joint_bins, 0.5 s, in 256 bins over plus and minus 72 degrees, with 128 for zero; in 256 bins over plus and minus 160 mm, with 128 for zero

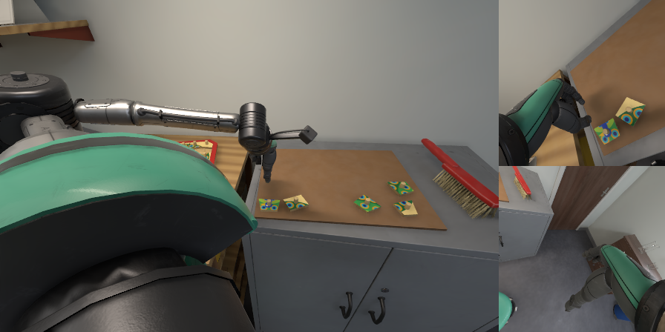R joints 109 96 -60 138 -82 94 -138, 320 -300 1205, 0 0 -100, 100 0 0, 96, tips 15 -12 123, 21 106 124, 4 106 125, -13 107 122, -28 104 102. L joints 71 115 -76 139 52 -71 86, 329 456 991, 0 0 -100, -65 -76 0, 15, tips 15 -26 124, 15 -68 126, 6 -43 74, -10 -41 66, -21 -39 60. Torso joints 290. Base. Head 60 35. Camera 79 76 1359, 36 71 -60, 86 -50 -7

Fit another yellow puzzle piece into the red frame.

128 128 128 128 128 128 128 255 128 128 128 128 128 128 128 128 128 128 128 128 128 128 128 122 99 131 127 117 108 147 39 128 128 128 128 128 128 128 128 128 128 128 128 128 128 128 128 128 128 128 128 128
